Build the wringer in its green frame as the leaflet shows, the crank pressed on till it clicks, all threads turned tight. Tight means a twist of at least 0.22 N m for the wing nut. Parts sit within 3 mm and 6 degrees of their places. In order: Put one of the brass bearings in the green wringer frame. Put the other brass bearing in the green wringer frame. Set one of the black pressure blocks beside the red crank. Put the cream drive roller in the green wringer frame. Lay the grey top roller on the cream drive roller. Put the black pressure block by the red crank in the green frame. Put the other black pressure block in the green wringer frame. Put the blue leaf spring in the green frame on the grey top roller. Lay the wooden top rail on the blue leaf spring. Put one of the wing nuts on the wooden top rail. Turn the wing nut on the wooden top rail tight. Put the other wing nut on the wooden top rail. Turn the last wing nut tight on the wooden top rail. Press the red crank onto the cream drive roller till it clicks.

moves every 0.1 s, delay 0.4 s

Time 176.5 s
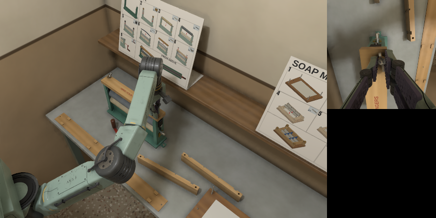C548 R487716438501600501432501427014e461680354

hold
hold
R500500500500500500460
R500500500500500500460
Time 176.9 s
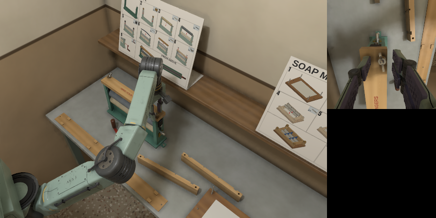C548 R487716438501600501432501427044e461680354

R500500500500500500460
R500500500500500500463
hold
hold
hold
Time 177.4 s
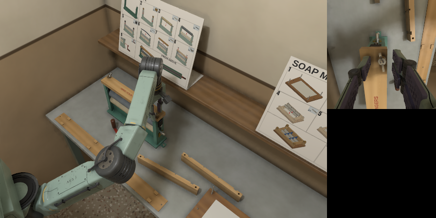C548 R487716438501600501432501427037e461680354

hold
hold
hold
hold
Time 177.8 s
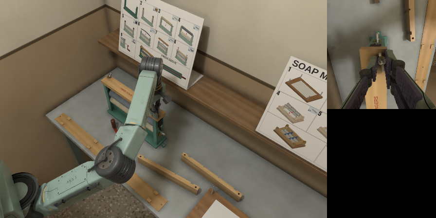C548 R487716438501600501432501427013e461680354

R500500500500503500500
R500500500500505500500
R500500500500506500500
R500500500500500500500
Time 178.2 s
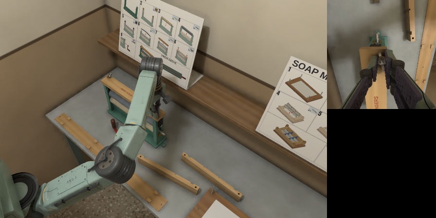C548 R487716438501600501432501427012e461680354

hold
hold
hold
hold
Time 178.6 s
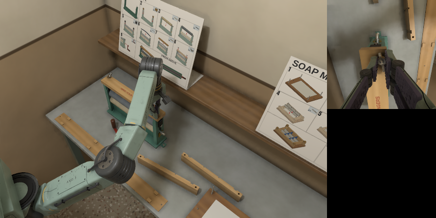C548 R487716438501600501429501430012e461679354

R500500500500499500532
hold
hold
hold
hold
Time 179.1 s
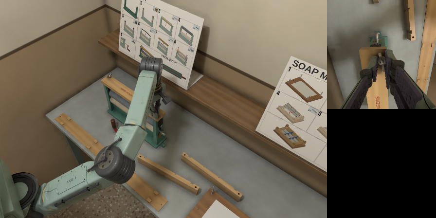C548 R487716438501600501430501429012e461679354

hold
hold
hold
R500492500500500500506
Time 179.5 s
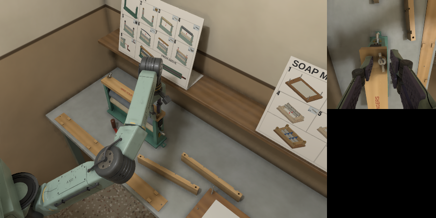C548 R487716438501600501430501428036e461679354

R499485500500498500500
R493484500502488498500
R487489501505476496500e506507488
R484496500506469496500e511516483
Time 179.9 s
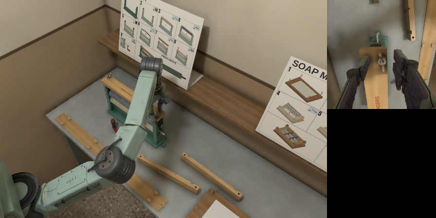C548 R487716438501600501430501428044e461679354

R483503499506467496500
R482506498507466495500
R481508498507466495500
R482510499506466496500
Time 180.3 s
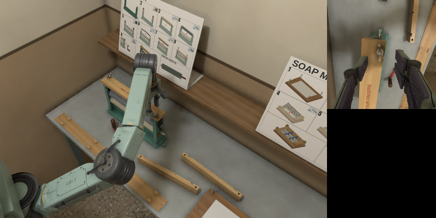C548 R483711438504600506449507414050e461679352

R483512500506465496500
R484514501506466496500
R484516501506465495500e508522488
R486517502506466495500e506519489
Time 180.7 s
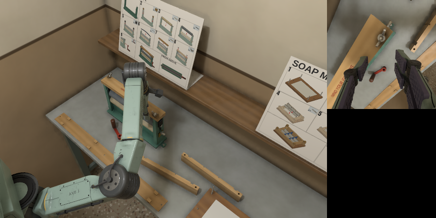C548 R476713437506598518498519402050e464685343

R486518502506466495500e507523492
R486519503506466495500e508529497
R486519504506466495500
R487519504505466495500
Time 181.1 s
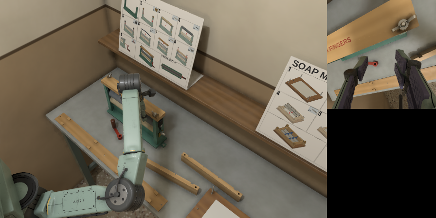C548 R469720438501596529548525416050e468694337

R486519504505466495500
R486519504506466495500
R487520504506466494500
R487519504506465494500
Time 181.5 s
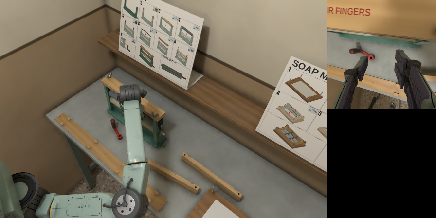C548 R463728439492593535585525453050e471705335

R486519503506465494500
R486519503506466494500
R486520503506465494500
R487519503505465494500
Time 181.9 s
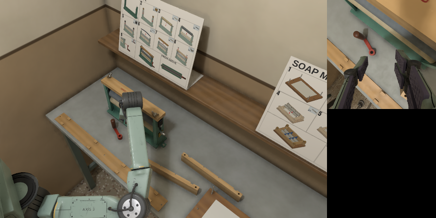C548 R457736441481591536598519502050e473716336

R488518503505467495500
R490515503505473496500
R492511502504480497500
R496506501502489498500
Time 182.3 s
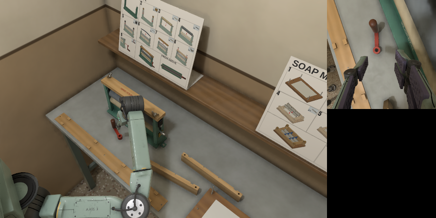C548 R451744442472590532585508552050e473726340

hold
hold
hold
R497507502500500500490
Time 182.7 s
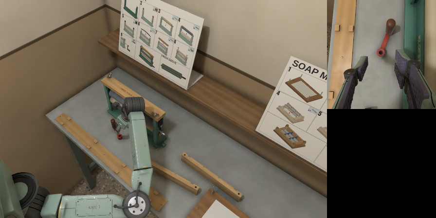C548 R447750443466590526561500579050e473731344

R494516504
R491526506499500500500
R490531507e497520505
R491530507e497520503
R492525506
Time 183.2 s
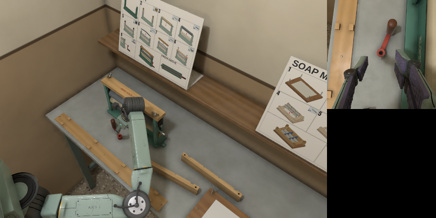C548 R447751444466590526560500580049e473732345

R493520504
R495514503
R498507502
hold
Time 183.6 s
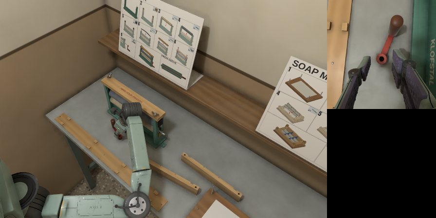C548 R443763446466591525560501580040e472739347

R500500500
hold
hold
hold
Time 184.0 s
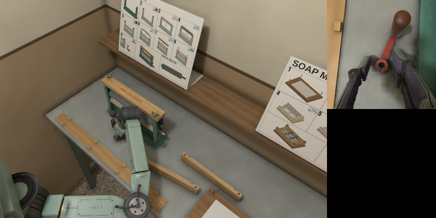C548 R441769448466591525560501580040e471742347

R500500500500501500460
hold
hold
hold
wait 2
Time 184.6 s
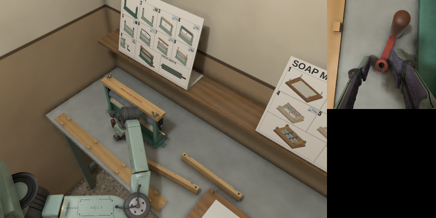C548 R441769448466591526561500579039e471742347

hold
hold
hold
hold
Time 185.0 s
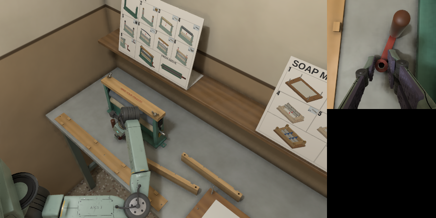C548 R441769448466591526561500579022e471742347

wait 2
R500488500
R501477498499501501500
R506476490495510507500
R511484482491519514500
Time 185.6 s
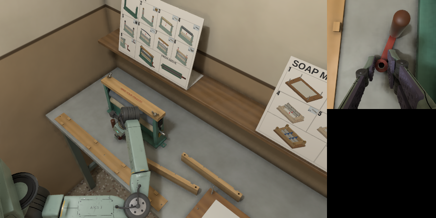C548 R441769448466591526561500579022e471742347

R515489477488524518500
R515492476487524519500
R515493475487525519500
R516493475487525519500
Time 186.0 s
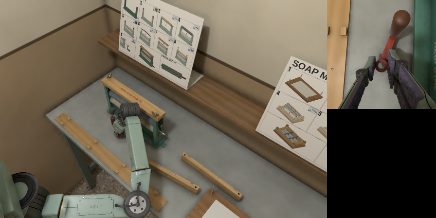C548 R441763446465590525565505575022e472738347

R517492475487526519500
R517493477487525519500
R518493478487525519500
R519493480487524519500
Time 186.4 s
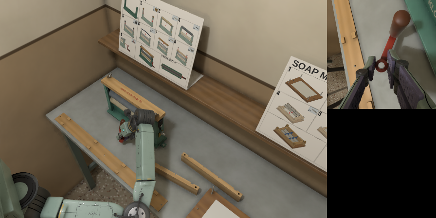C548 R448759436450583524582537544022e472740337

R521493483486524520500
R524493487486524520500
R526493491486523520500
R528492494485523520500
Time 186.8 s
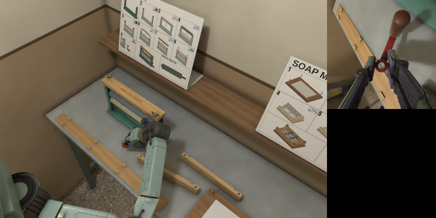C548 R455756426438572531576564503022e470742325

R530493497485523520500
R531493500485522520500
R532493502485523521500
R532493503485523520500
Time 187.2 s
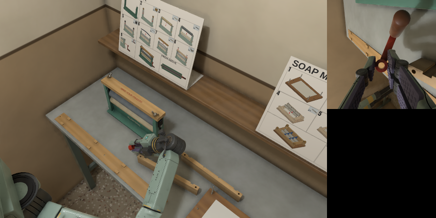C548 R465753420431560541548580465022e468742318

R533493502486523520500
R533493502486523520500
R532493502486523520500
R531493502486522520500
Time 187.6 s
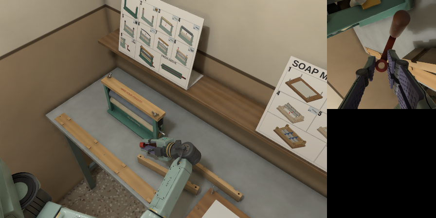C548 R478749419430549552507577437022e468739317

R526495502488518516500
R518497501492513511500
R509498501496507506500
hold
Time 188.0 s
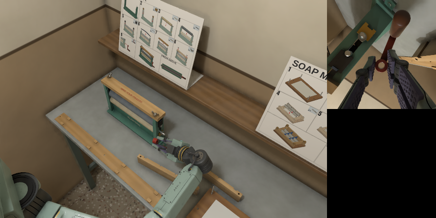C548 R493747420436541565462557427022e469735317

hold
hold
hold
hold
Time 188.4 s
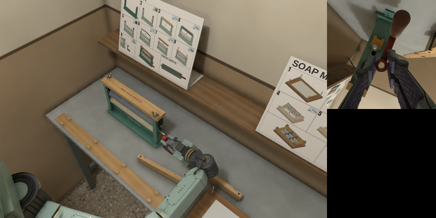C548 R501745421443538573439539431022e469733316

R499500499
hold
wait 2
R506510508
R510519516499500500500
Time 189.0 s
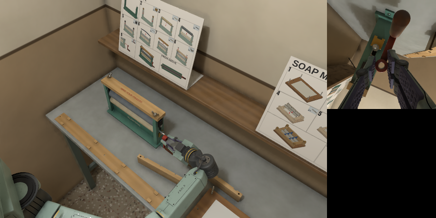C548 R501745421443538573439539431022e469733316

R508521520
R503515517
R500507510
R500502503
hold
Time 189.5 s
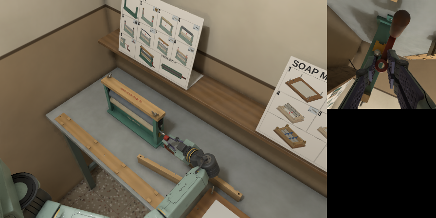C548 R503749424443539572439538431022e470734321

hold
hold
R498499501
R497499503
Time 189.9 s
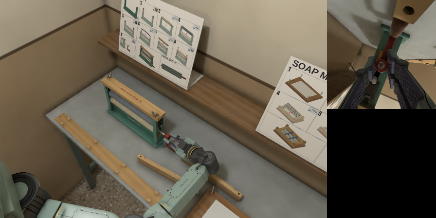C548 R504753429443539572439538431022e471735325

R496500504
R496500504
R496500503
R496500503
R496500503
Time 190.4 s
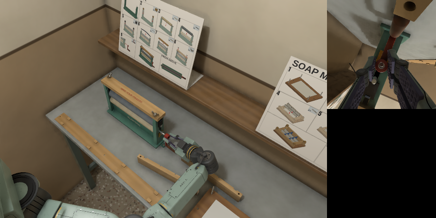C548 R503753429443539572439538431022e471735324

R496499503
R496499503
R496500504
R496500504
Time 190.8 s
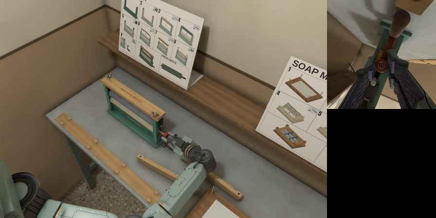C548 R501753431443539572439538431022e471736324

R496500504
R495499504
R494499505
R500500500
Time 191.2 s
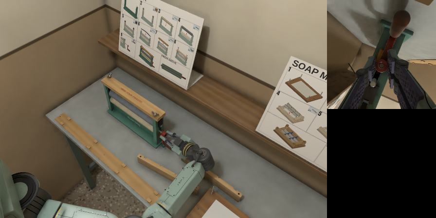C548 R499753432443539572439538431022e471736324

hold
hold
hold
hold
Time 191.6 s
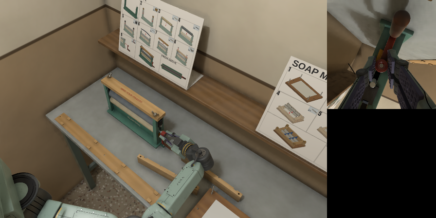C548 R499753433443539572439538431022e471736324

hold
hold
R501499500
R502499499
hold
hold
R502500499500500500518
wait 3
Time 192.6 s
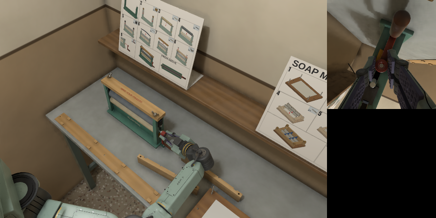C548 R499753433443539572439538431022e471736324

hold
hold
hold
hold
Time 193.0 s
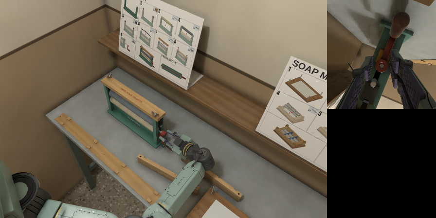C548 R500753432443539572439538431036e471736324

hold
hold
R500500499
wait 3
R504497495
R509494489
R514490483
R515487479
R508481475499502501500
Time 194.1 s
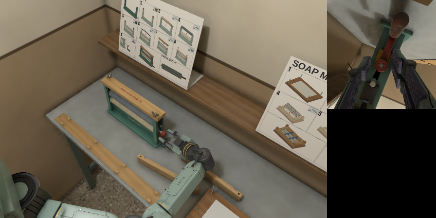C548 R500753432443539572439538431040e471736324

R497476472497504501500
R486470471496505502500
R479467472496505502500
R476467473495505502500
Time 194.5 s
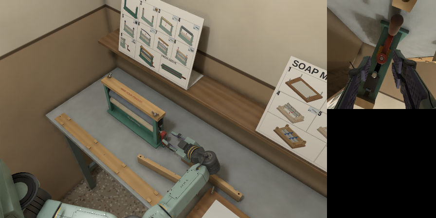C548 R505749425443539572439538431040e471733323

R477469474496505502500
R481474478497504502500
R486482484497503502500
R493490492
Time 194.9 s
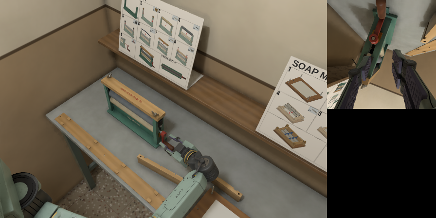C548 R500737413447542574433533434040e467727308

hold
R500500500
hold
hold
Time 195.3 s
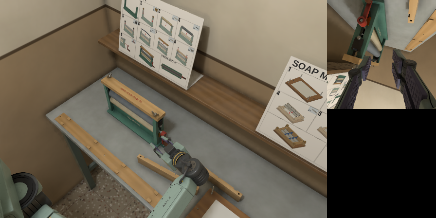C548 R492726404452545575428528437040e460721295

hold
hold
hold
hold
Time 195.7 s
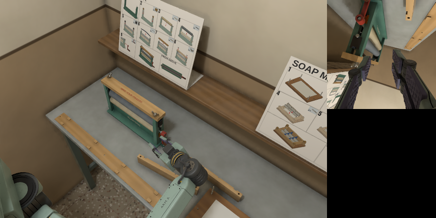C548 R491725403451545575427527437040e460720294

hold
hold
hold
hold
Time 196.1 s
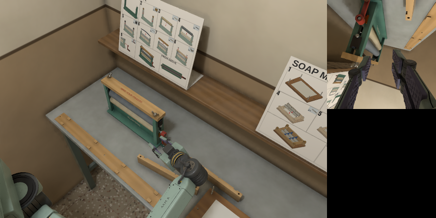C548 R491725403451545575428527437040e460720295

hold
hold
hold
hold
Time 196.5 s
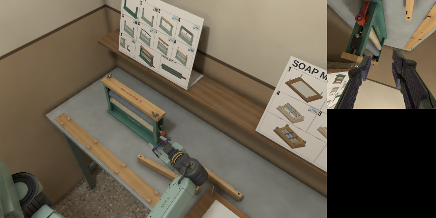C548 R491725403451545575428527437040e460720295

done
